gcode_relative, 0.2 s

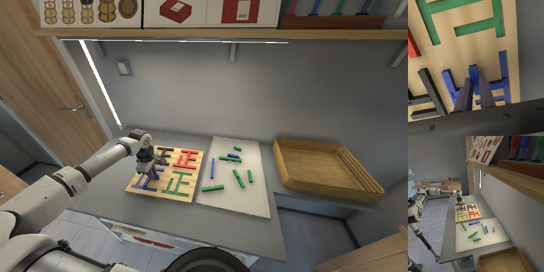R 645 270 48, 0 1 -100, -99 11 0, 13. Base. Head 3 38. Camera 256 4 600, 79 4 -62, 5 -100 0

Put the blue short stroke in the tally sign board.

G91 G1 X-0.3 Y0.9 Z-4.3 A0.0 B0.0 C0.0 S0.3
